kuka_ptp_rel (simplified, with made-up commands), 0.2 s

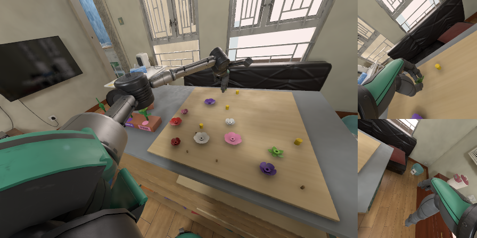R joints 122 73 -65 108 87 -98 34, 482 -323 1134, 0 0 -100, 100 0 0, 96, tips 15 -12 123, 21 106 124, 4 106 125, -13 107 122, -28 104 102. L joints 103 46 -88 69 57 -63 52, 730 345 899, 8 4 -100, -92 -37 -9, 12, tips 15 -33 124, 24 -61 125, 6 -60 125, -10 -41 61, -22 -40 55. Torso joints 163. Base. Head 45 30. Camera 166 64 1215, 48 61 -62, 69 -71 -16

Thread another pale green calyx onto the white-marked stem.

R: PTP_REL {A1 0.04, A2 -0.03, A3 0.02, A4 0.06, A5 0.01, A6 -0.06, A7 0.08}
L: PTP_REL {A1 0.18, A2 2.03, A3 0.24, A4 2.33, A5 -0.36, A6 0.05, A7 0.42}
L: GRIP(0.0)
